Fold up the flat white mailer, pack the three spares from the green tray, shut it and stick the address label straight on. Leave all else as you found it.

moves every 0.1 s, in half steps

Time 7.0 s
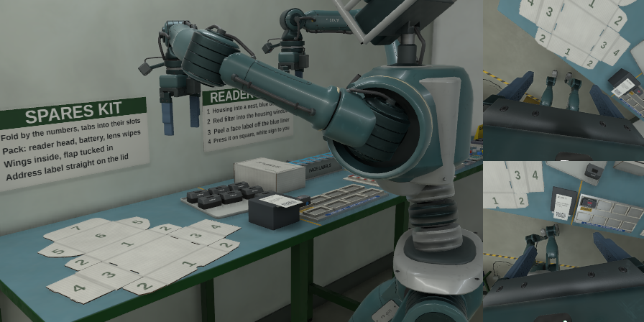C513 R532541626500600500542500591110e609489638 L460550552500600499542500591110e484506481

B556538465
B556537465
B554536466
B552535468
B549533470
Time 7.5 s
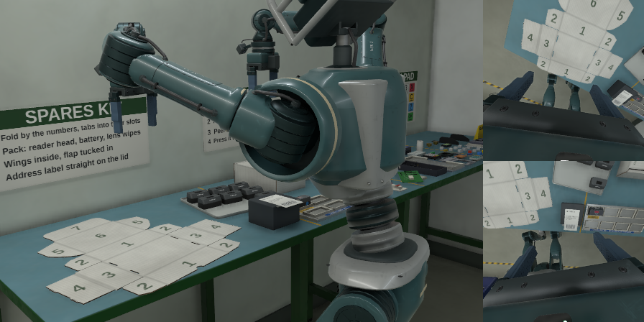C513 R512541628500600500553500585110e589489630 L431550563500600499553500585110e446506489

B545531472
B541528474
B536526477
B532522480
B526518484
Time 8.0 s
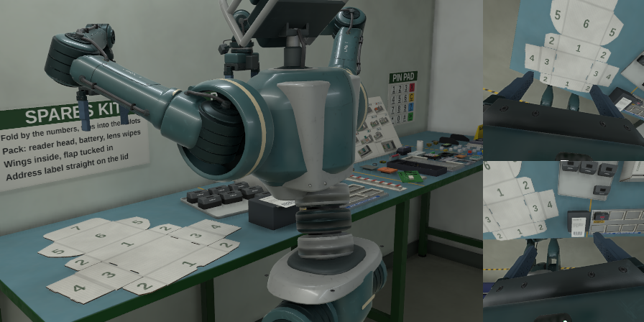C513 R498541630500600500560500580110e574489625 L412550573500600499560500580110e419506498

B520514487
B514510491
B508506495
hold
hold
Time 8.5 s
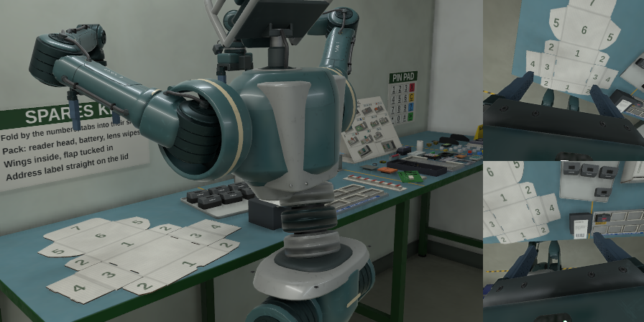C513 R494541631500600500562500578110e569489624 L407550575500600499561500579110e411506501

hold
hold
hold
hold
hold
R502504502
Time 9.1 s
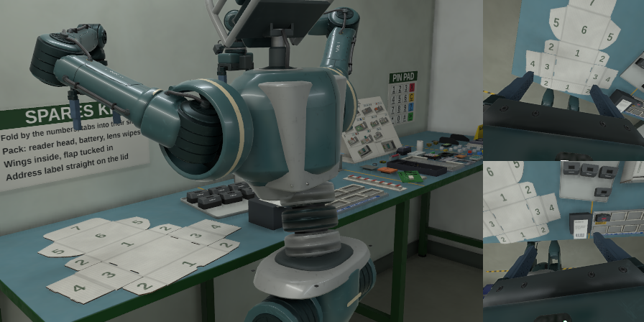C513 R495541631500600500562500578110e569489624 L407550575500600499561500579110e411506501

R506508505500502502500e508502499
R509514507498504504500e515502496
R511518507498506504500e517502494
R513522510498506504500e521504494
R515526512497508506500e527508495
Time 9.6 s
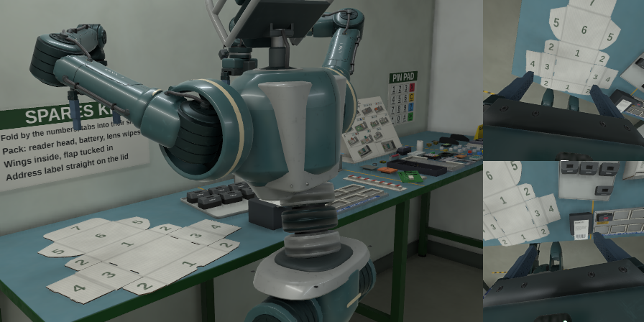C513 R497545633497600498565503576110e573490623 L407550575500600499561500579110e411506501

R520530514495510509500e533512494
R524534519495512509500e537516494
R526536523493514511500e539522496
R527538527492516513500e544532499
R530540534490518515500e548544502
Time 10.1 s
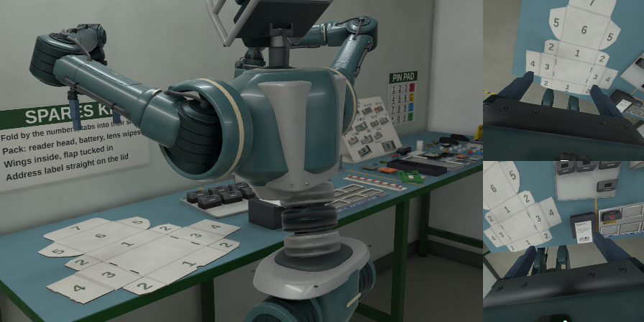C513 R504554638486599493573515566110e582496622 L407550575500600499561500579110e411506501

R531546542490522517500e550558504
R529554548488524517500
R525562549486524517500e541586515
R517574546484522514500e530600522
R506588539481520512500e515610526
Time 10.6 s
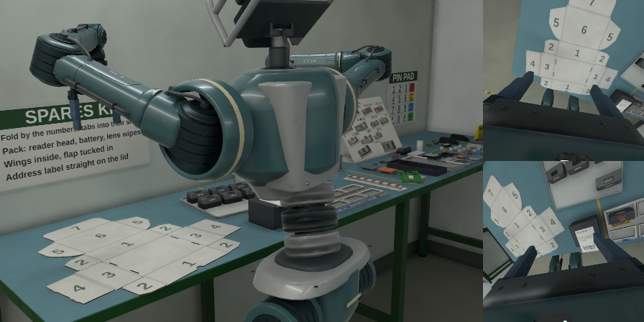C513 R510571650469594485581534547110e594516625 L407550575500600499561500579110e411506501

R489598529479516510500e497614530
R468602514481510506500e478610532
R448604498484502502500e458608535
R433604484484496498500e442600534
R418592474488490497500e424584533
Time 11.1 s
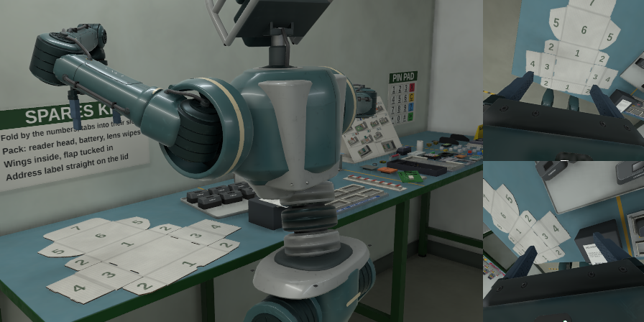C513 R498597650466589470582544538110e586544633 L407550575500600499561500579110e411505501

R410584463495486493500e412570532
R406574457499482490500e402554529
R407560455505480489500e397538524
R408548457509478489500e397524518
R414538460514476487500e396510514
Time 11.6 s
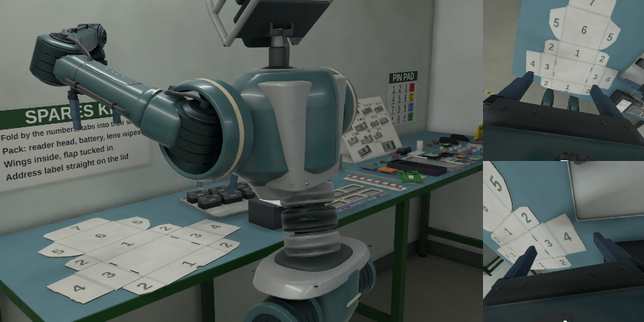C513 R474614639480593468577535553110e561558640 L407550575500600499561500579110e411506501

R422530465518476488500e398500510
R429520472521478488500e405490505
R438512479523480489500e413484500
R443504485525482491500e420478497
R453500492523484493500e434480494
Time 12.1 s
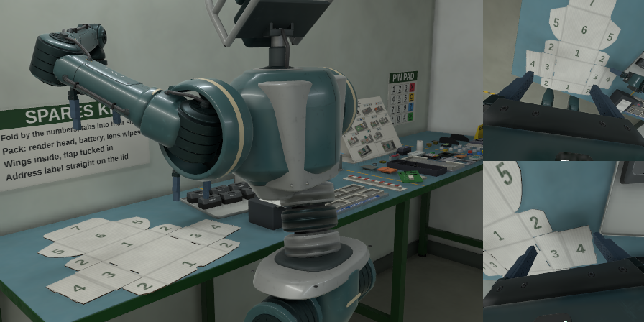C513 R457618634495599485568515572110e536555641 L407550575500600499561500579110e411506501

R458496495521486492500e440478493
R466496498519488494500e453480492
R474494501517490496500e462480494
R482496500512494497500e474484495
R488496501508496499500
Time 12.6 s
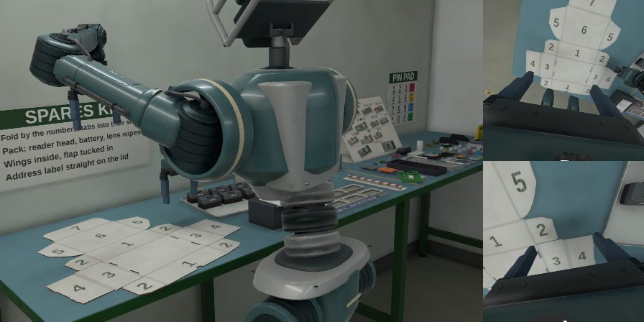C513 R450617633500600499561501579110e524550640 L407550575500600499561500579110e411506501

hold
hold
R500500500
hold
R500502500500500500460 L498508498500500500460
R500508500500500500460 L489536487500500500460
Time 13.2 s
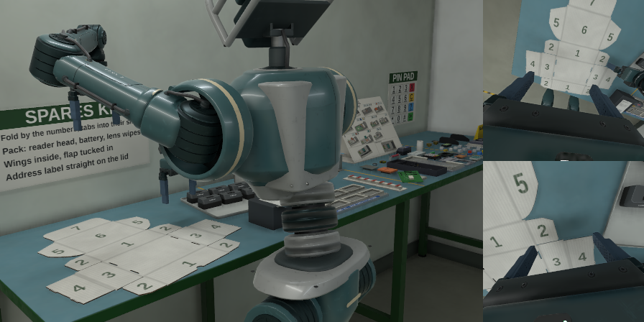C513 R449617634500600500561500579104e523549639 L407551575500600499561500579103e411506501

R500516500500500500460 L480568478500500500460
R500522500500500500460 L473590469500500500460
R500524500500500500460 L471596469500500500460e476540465
R500526500500500500460 L474596467500500500460e478540463
R500526500500500500460 L474596467500500500460e482538468
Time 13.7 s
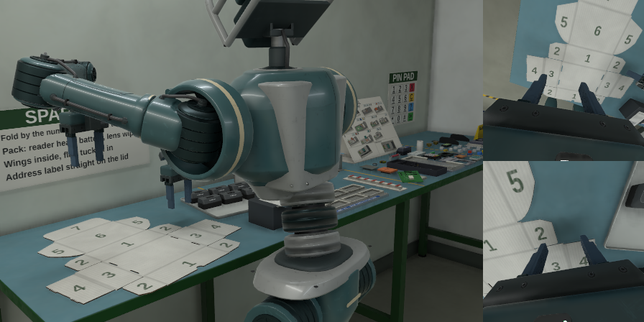C513 R449622634500600500561500579059e523552639 L400574567500600499561500579058e405516493

R500524500500500500460 L472596467500500500460
R500524500500500500460 L472596467500498500460
R500524500500500500460 L472596467500498500460
R498526500500500500463 L472596467502500500464
R498524500 L471596469e492540481
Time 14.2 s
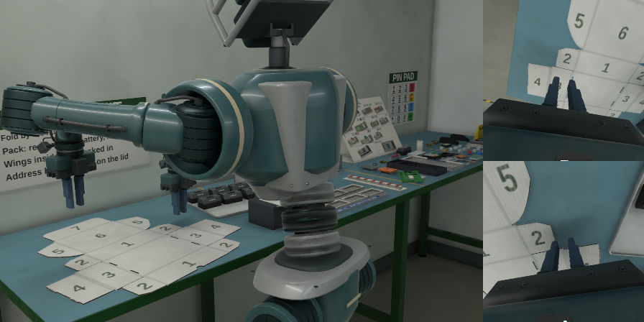C513 R449629634500600500561500579014e522555638 L393599558500600500561500579013e401528486

R500524500 L473596469
R502524500 L473596469
R502524500 L475596469
R500520500 L480588478
R498516500 L487578486
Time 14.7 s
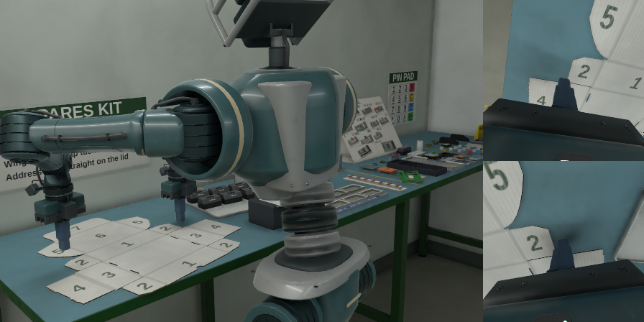C513 R449635634500600500561500579000e521557637 L387624551500600500561500579000e400539482

R500512500 L494570495e503532512
R500510500 L500564498e504526519
R500510500 L500552500
R500508500 L500534500
L500518500
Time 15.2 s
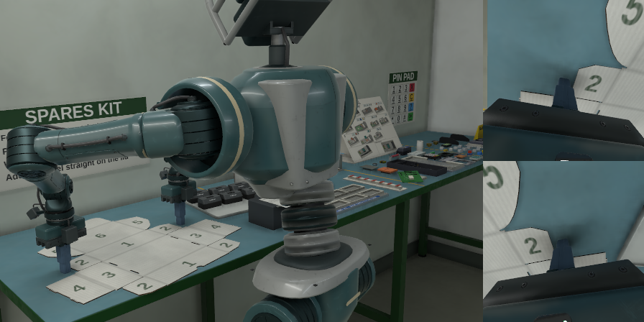C513 R449637634500600500561500580000e520558636 L387637551500600500561500579000e401546486

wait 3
R498502500
R498504500
R500508500
R500500500 L500500500
hold
hold
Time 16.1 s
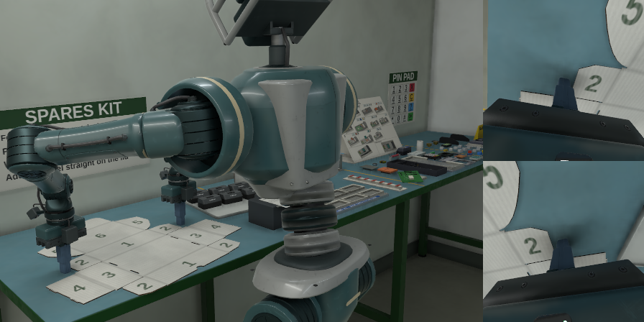C513 R449637634500600500561500579000e520558636 L387637551500600500561500579000e401546485

hold
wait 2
R495502491 L503500506
R490504483 L507500511
L510500515
R495504491 L509500511
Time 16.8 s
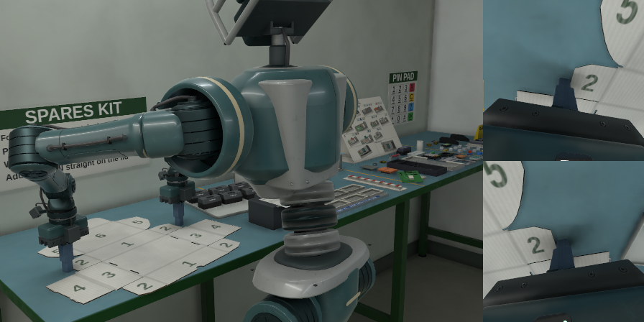C513 R448637632500600500561500579000e519559635 L388637553500600500561500579000e401547487

R497504494500500500500 L505500509
hold
L500492502507500493500
L500486500516500488500
L502484502524500483500
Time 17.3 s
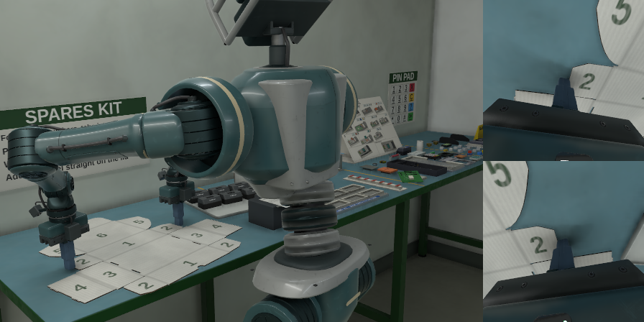C513 R448637632500600501561499579000e519559635 L389635554504600505561493579000e401547485

L504488504529500479500
L503488506529500477500
L505486509527500479500
L510478515516500488500
L516470520
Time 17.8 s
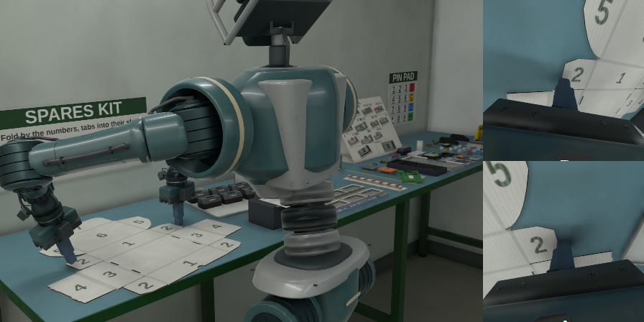C513 R448637632500600501561499579000e519559635 L390631556521594527557466575000e401551475

L523462531e496476514
L528460537500500500500e495474524
L535468546
L542482553
L544502557
